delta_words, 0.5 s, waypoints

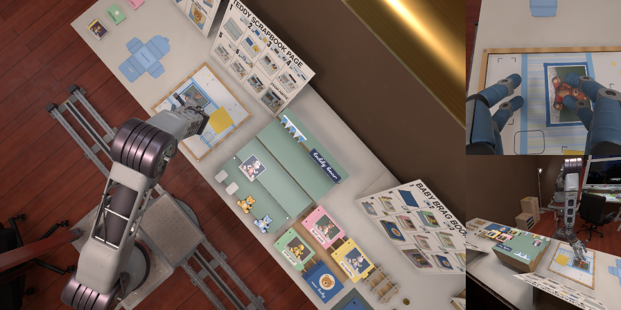R -228 1133 296, -35 82 46, 76 -4 65, 60, tips 18 -38 147, 18 38 147, -18 37 146, -18 -38 147. Base. Camera 1192, -1 100 6, 100 1 0

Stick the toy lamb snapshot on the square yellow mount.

R right 70 up 31 near 117 tipaway 13 tipright 15 close 36t500518500i500483500m500483500r500517500 B500500500
